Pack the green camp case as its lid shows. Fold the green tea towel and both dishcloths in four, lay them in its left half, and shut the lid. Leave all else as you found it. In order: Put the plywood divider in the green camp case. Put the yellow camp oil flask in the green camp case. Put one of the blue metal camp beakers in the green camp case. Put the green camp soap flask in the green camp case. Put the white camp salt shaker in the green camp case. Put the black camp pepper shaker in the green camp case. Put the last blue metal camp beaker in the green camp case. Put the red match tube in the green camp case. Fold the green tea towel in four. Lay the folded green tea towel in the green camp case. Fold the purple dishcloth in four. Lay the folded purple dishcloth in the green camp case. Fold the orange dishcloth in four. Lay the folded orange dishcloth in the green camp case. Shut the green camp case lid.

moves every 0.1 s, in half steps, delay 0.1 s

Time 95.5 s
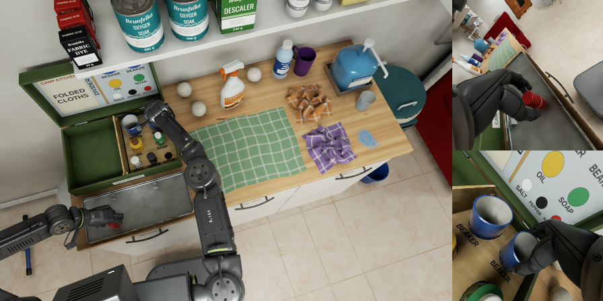C569 R431776393500600500451500587060t513503605i520576606m506575605r492536547l482535543e486718313 L402780291500600500404500471042t513488605i520434605m505434605r491466555l482467550e325712242

Rt500499500i500501500m500501500 Lt500495500i500505500m500505500
Rt500499500i500501500m500501500 Lt500495500i500505500m500505500
Rt500499500i500502500m500502500 Li500505500m500505500
Rt500498500i500503500m500503500 Lt499496500i500505500m500506500
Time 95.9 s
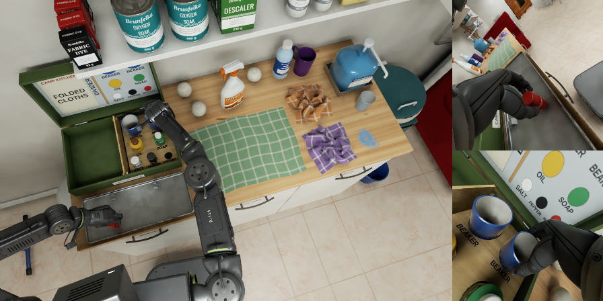C569 R431776393500600500451500587064t513500605i520577605m506577605r492536547l482535543e486718313 L402780291500600500404500471030t513482605i520440605m505440606r491466555l482467550e325712242

Rt500493500i500507500m500508500r500500501l500499502 Lt499495500i500505500m500506500
Rt500490499i500508500m500511500r500499503l500499503 Lt499500500i500505500m500506500
Ri500507499m500509500r500497504l501498505 Lt500496499i499502499m500502499
Ri500505499r500499505l500499503 Lt501487496i499504498m500505497r500500499l501500499
